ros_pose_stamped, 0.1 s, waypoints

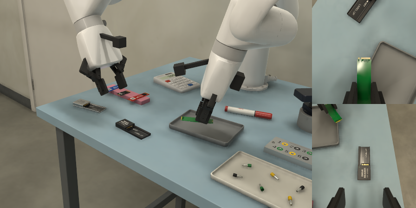R 560 -85 110, -33 41 -85, 78 63 0, 56. L 335 33 77, 25 -7 -97, -27 -96 0, 20. Camera 569 772 433, -14 -90 -41, -99 14 3
right_pose: {position: {x: 0.5600, y: -0.0846, z: 0.1098}, orientation: {x: -0.415, y: -0.867, z: -0.118, w: 0.249}}
right_gripper: {position: 0.0563}
left_pose: {position: {x: 0.3353, y: 0.0334, z: 0.0769}, orientation: {x: 0.982, y: -0.134, z: 0.130, w: 0.019}}
left_gripper: {position: 0.0203}

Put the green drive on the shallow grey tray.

right_pose: {position: {x: 0.5600, y: -0.0844, z: 0.1094}, orientation: {x: -0.419, y: -0.865, z: -0.119, w: 0.248}}
left_pose: {position: {x: 0.3026, y: -0.0005, z: 0.0779}, orientation: {x: 0.981, y: -0.140, z: 0.130, w: 0.020}}
left_gripper: {position: 0.0000}
